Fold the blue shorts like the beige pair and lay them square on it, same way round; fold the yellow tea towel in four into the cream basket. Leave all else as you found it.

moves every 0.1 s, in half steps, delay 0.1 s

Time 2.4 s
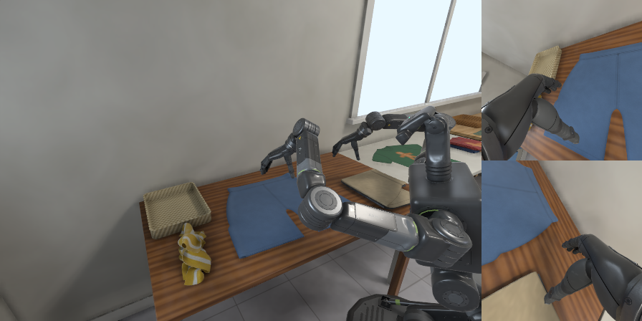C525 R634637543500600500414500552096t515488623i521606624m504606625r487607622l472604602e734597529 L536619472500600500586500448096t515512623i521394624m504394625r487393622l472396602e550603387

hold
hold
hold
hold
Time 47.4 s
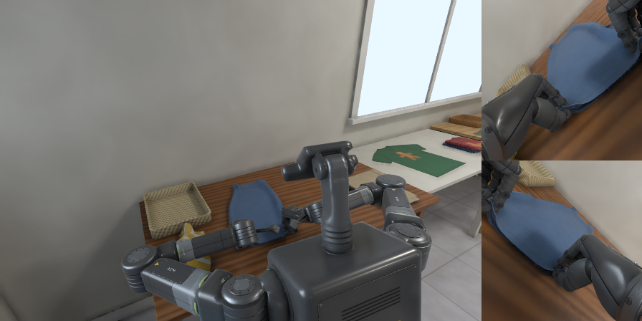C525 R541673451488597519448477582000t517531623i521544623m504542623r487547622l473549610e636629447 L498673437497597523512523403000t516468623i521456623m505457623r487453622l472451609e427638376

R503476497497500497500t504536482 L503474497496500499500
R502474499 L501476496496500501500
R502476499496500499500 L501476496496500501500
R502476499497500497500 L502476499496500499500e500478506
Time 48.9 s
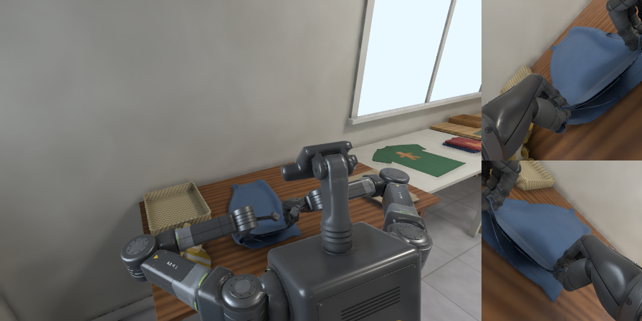C525 R543664451490598515447482583000t516532623i521544623m504543623r487547622l473549610e637623447 L499664436498598517512518402000t517468623i521456623m505457623r487453622l472451609e428631379

hold
hold
R502500499t504535483i497482490m501494496r500501500l499501500
R502502499t502520492i499498498m500508501r499513502l497510502
R501504498498500499500t499491501i501527504m499532504r497532503l497526503
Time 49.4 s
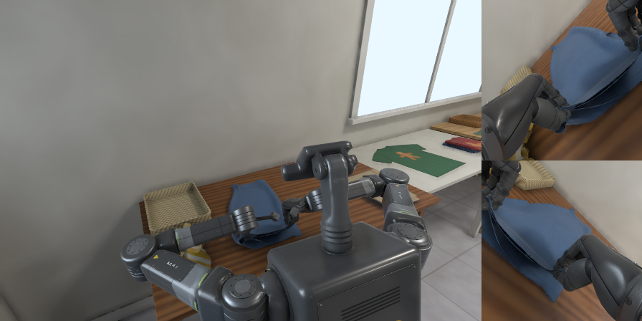C525 R543664451490598515447482583000t516533623i521544623m504543623r487547622l473549610e637623447 L499664436498598517512518402000t517468623i521456623m505457623r487453622l472451609e428632379

R501506498t499471502i501544502m500542502r499538500l501532500
R501508496t499466503i500536500m500531500r501524498l503528497
R501508496499498498500i499522498m501517499r503510498l502516496
R501506496t500492500i499508499m500508499r501507498l501508498e500496500
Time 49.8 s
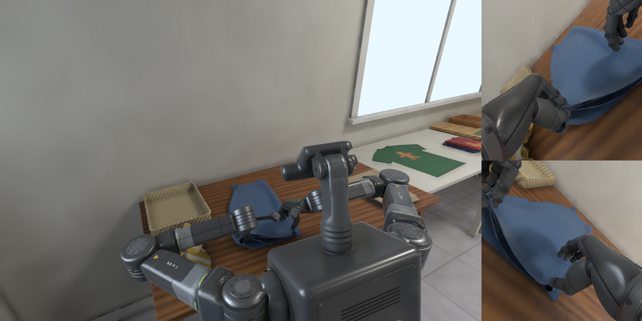C525 R543666451491599514447483583057t515511625i522583627m504583626r486584623l472581611e637624447 L499664436498598517512518402000t517468623i521456623m505457623r487453622l472451609e428632379

R503506497i500503500l500506498
R503504497498500499500
R505502495496498499500r500501500
R505500495497492497500
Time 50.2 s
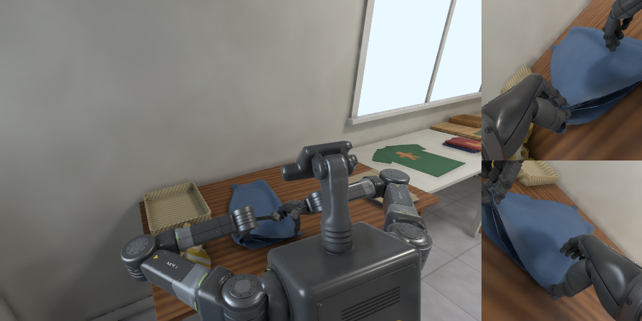C525 R543667451492599513446485583072t515503625i521590626m504590625r487591621l472591609e637624446 L499664436498598517512518402000t517468623i521456623m505457623r487453622l472451609e428632379

R509498496497486497500
R513498497497482497500
R517498498497480497500
R519498497497480497500
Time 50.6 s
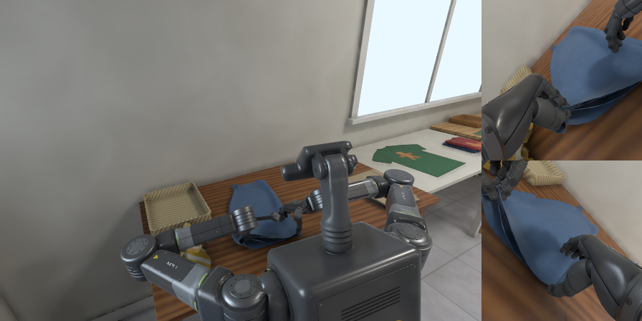C525 R545667450493599510439488579072t515503625i521590626m504591625r487591621l472591608e641624445 L499664436498598517512518402000t517468623i521456623m505457623r487453622l472451609e428632379

R517498498497482497500
R515498498497482497500
R515498500499482498500
R515496500498482499500
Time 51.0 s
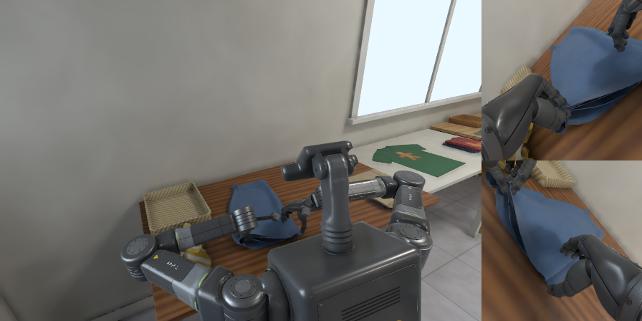C525 R548668450494600506430491570072t515503625i521590626m504591625r487591621l472591608e647623441 L499664436498598517512518402000t517468623i521456623m505457623r487453622l472451609e428632379

R513496499498484499500
R511494499498486499500
R507494498500488500500
R506496500500492500500
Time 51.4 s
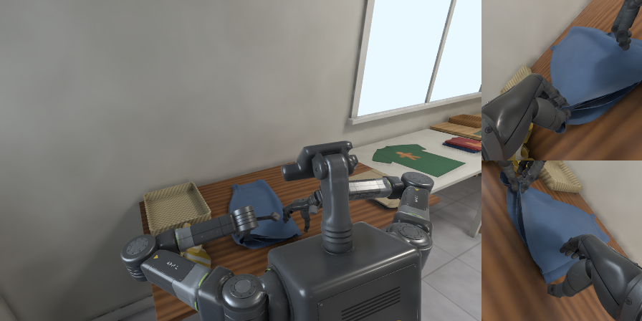C525 R551667450494600505422492562072t515503625i521590626m504591625r487591621l472591608e652623438 L499664436498598517512518402000t517468623i521456623m505457623r487453622l472451609e428632379

R504496499500494500500
hold
hold
hold
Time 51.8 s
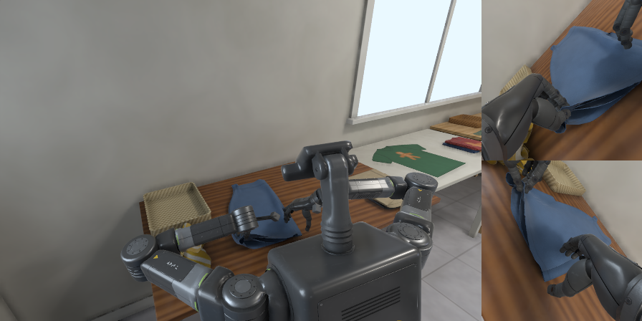C525 R552667450494600504419492558072t515503625i521590626m504591625r487591621l472591608e654623436 L499664436498598517512518402000t517468623i521456623m505457623r487453622l472451609e428632379

R496500501t500502500i500498500m500497500r500497500l500497501
R493502502501500498500t500504500i500496500m500495500r500495500l500495501
R490504506i500496500m500495500r500495500
R487506509t500504500i500496500m500496500r500496500l500499499
R487508509498500499500t500504500i500496500m500497500
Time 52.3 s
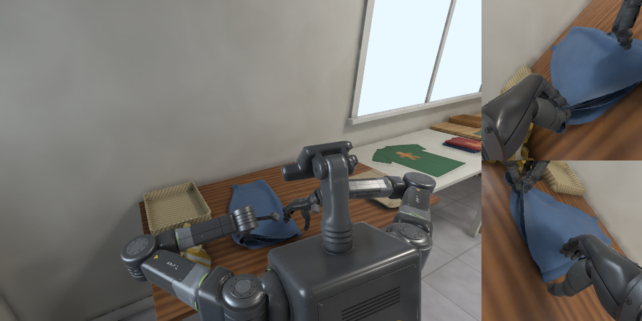C525 R551667451494600504419493558065t515506625i521587626m504586625r487587621l473584611e652623437 L499664436498598517512518402000t517468623i521456623m505457623r487453622l472451609e428632379

R488508507t499500500i500500499m500499500l499503498
R491510504499500498500t500509500i500496500m500497500l499503498
R495512503t500501500i500499500m500499500l499506498e492498506
R498514501t500506500i500496500m500498500l499503498
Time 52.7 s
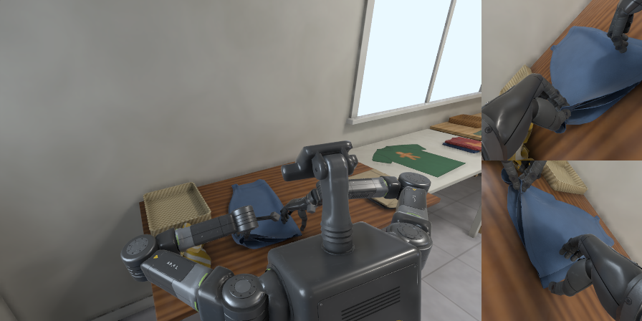C525 R548669453495600503419494558059t515510625i521584625m504583625r487584621l473583611e650624439 L499664436498598517512518402000t517468623i521456623m505457623r487453622l472451609e428632379

R500514500t500498500i500501500m500501500
R501518496l499503499
R501520496
R501516498
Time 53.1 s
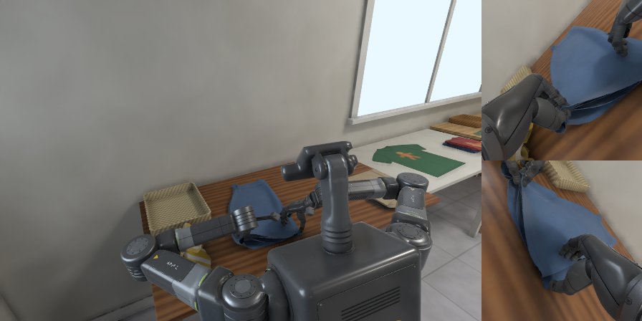C525 R548673453496600503419495558056t515512625i521583625m504583625r487584621l473583611e649625440 L499664436498598517512518402000t517468623i521456623m505457623r487453622l472451609e428632379

R500510500
R501510498t500499500
R501510498
hold
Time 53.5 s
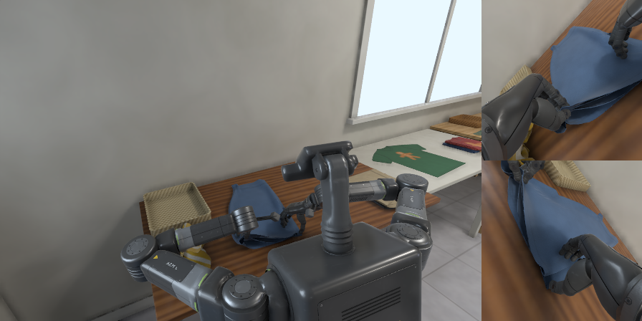C525 R548674453496600503419495558057t515511624i521583625m504583625r487584621l473583611e649626440 L499664436498598518512518402000t517468623i521456623m505457623r487453622l472451609e428632379

hold
hold
R500510500t500505500i500495500m500495500r500495500l499503498
R496510501501500502500l499503498
R495510503i500495500m500495500r500495500l499503498
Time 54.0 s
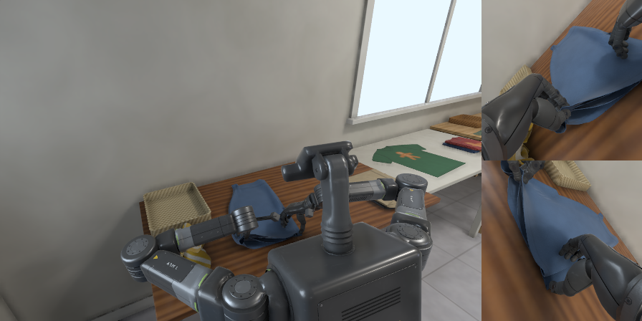C525 R548674453496600503419495559056t515510624i521581625m504581625r487582621l473583611e649626440 L499664436498598517512518402000t517468623i521456623m505457623r487453622l472451609e428632379

R493510504503500503500t500501500i500495500m500495500r500495500l499503498
R493510504i500495500m500495500r500495500l499503498
R493510504503500505500t501501500i500495500m500495500r500495500l499504498
R495510503t501502500i500495500m500495500r500495500l499508498
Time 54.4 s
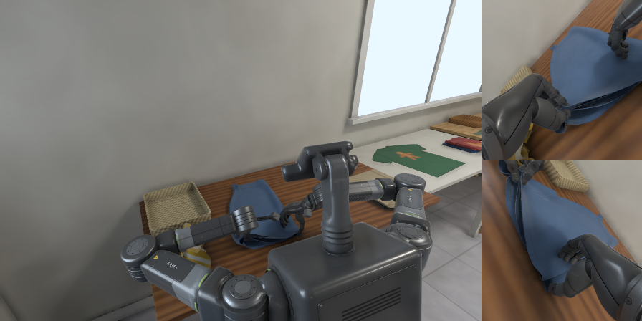C525 R546674454496600504419494558054t514506624i521575625m504575625r487575622l473582611e648626441 L499664436498598517512518402000t517468623i521456623m505457623r487453622l472451609e428632379

R495510503503500505500i500495500m500496500r500495500
R495510503505500505500t501504500i500495500m500496500r500495500
R495510505504500507500i500495500m500495500r500495500
R495512505504500507500i500495500r500495500
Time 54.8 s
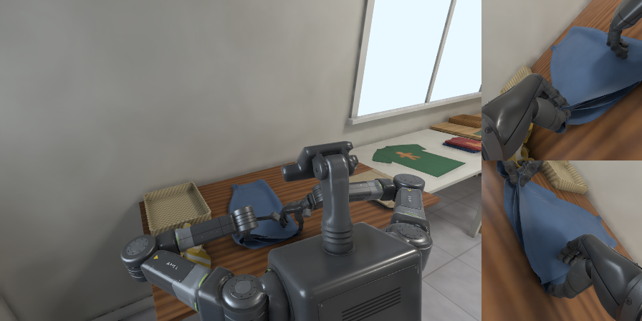C525 R545674455494600505419492558050t514504624i521569625m504569625r487569622l472590609e647626441 L499664436498598517512518402000t517468623i521456623m505457623r487453622l472451609e428632379

R495512505506500508500i500495500m500496501r500495500
R493514504506500508500i500494500m500496501r500495500
R493514504506500510500i500494500m500495500r500495500
R493514504i500494500m500494500r500495500
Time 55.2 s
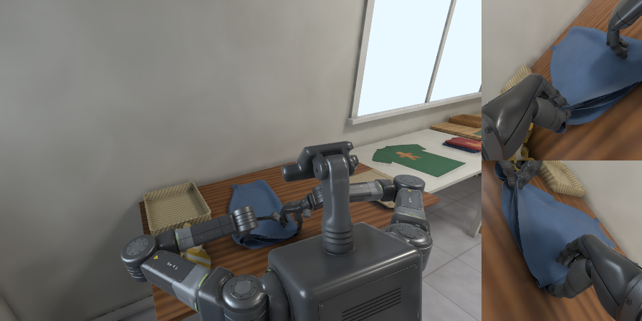C525 R544673456491599507419488558044t514503624i521562626m504564626r487563622l472590609e648627441 L499664436498598518512518402000t517468623i521456623m505457623r487453622l472451609e428632379

R495514505505500505500i500494500m500494500r500495500
Ri500494500m500494500r500495500
Ri500494500m500494500r500495500
R499516502i500493499m500494499r500495500
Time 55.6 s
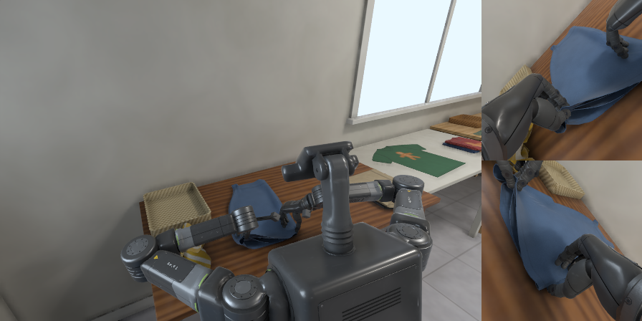C525 R543673456489599508419487558036t514504624i521555626m504556626r487557622l472590609e647628441 L499664436498598517512518402000t517468623i521456623m505457623r487453622l472451609e428632379

Ri500493498m500494499r500495500
Rm500494500r500495500
Rm500495500r500495500
Rt502523499i499494498m501497498r500496500
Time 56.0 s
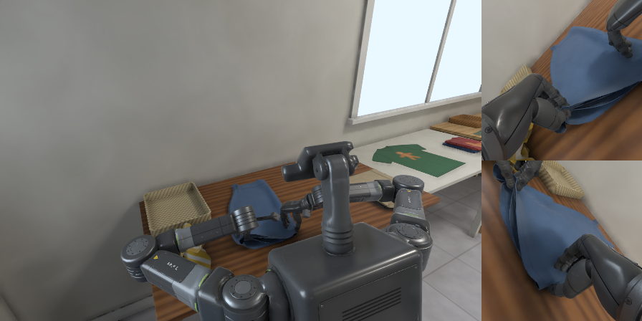C525 R543673456489599508419486558028t514505624i521547624m504549626r487550622l472590609e647628441 L499664436498598518512518402000t517468623i521456623m505457623r487453622l472451609e428632379

Rt503540493i498486493m501493495l501499500
Rt505553485i497479488m501489493l501498501
Rt505539485m501489495
Rl500498501
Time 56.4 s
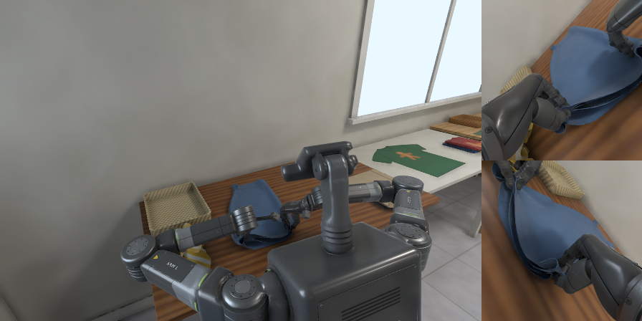C525 R543674457488599509420485558001t515527623i521542622m505545623r488547622l473589609e647628441 L499664436498598517512517402000t517468623i521456623m505457623r487453622l472451609e428632379

Rt504536484
Rt505537483
Ri497482489l500501500
Rt505537483
Rt505538483
hold
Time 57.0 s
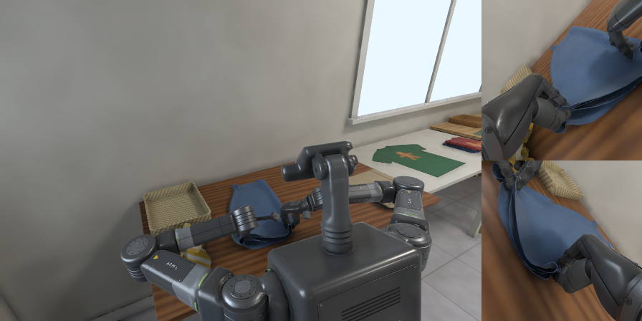C525 R543674457487599510420484557000t515529623i521543623m504544624r488547622l472588610e648628441 L499664436498598517512518402000t517468623i521456623m505457623r487453622l472451609e428632379

hold
R502506499
R502504499
R501502498
R501500498
hold
R502498499
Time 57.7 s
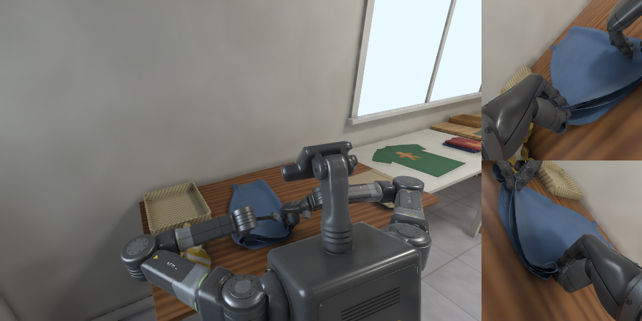C525 R543674457488599509420484558000t515529623i521544623m504544624r488547622l472588610e648628441 L499664436498598517512518402000t517468623i521456623m505457623r487453622l472451609e428632379

hold
R501498498
R501496498
R501494498
R501490498
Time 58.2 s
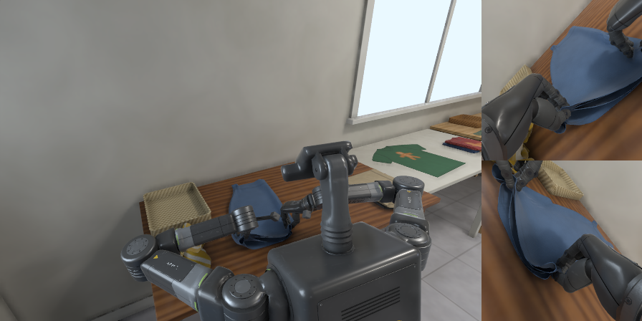C525 R543673457488599509420485558000t515529623i521544623m504544624r488547622l472588610e648628441 L499664436498598517512518402000t517468623i521456623m505457623r487453622l472451609e428632379

R500488500
R500482500
R501480498
R501476498t505537482
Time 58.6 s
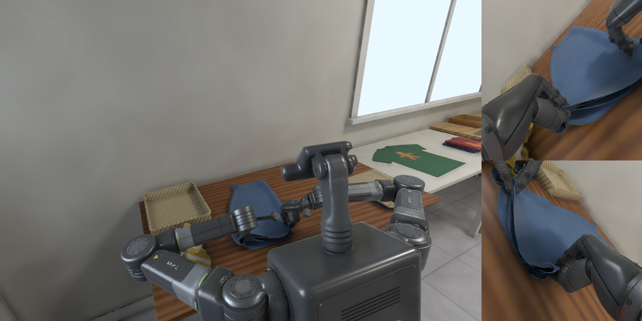C525 R543671457488599509420485558000t515529623i521544623m504544624r488547622l472588610e648627441 L499664436498598517512518402000t517468623i521456623m505457623r487453622l472451609e428632379

R501476498
R501476498e500484500
R499478498e498484501
R499482498
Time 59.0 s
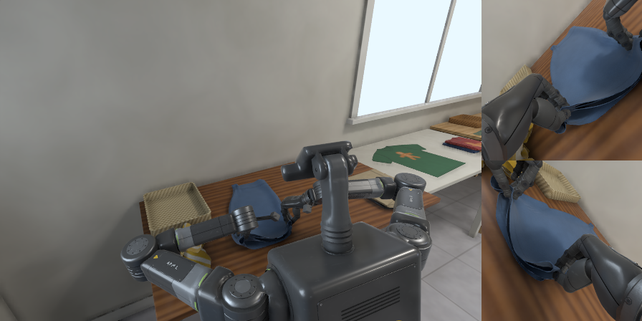C525 R543667457488599509420484558000t515529623i521544623m504544624r488547622l472588610e648625441 L499664436498598517512518402000t517468623i521456623m505457623r487453622l472451609e428632379

R501486498
R501490498
hold
hold
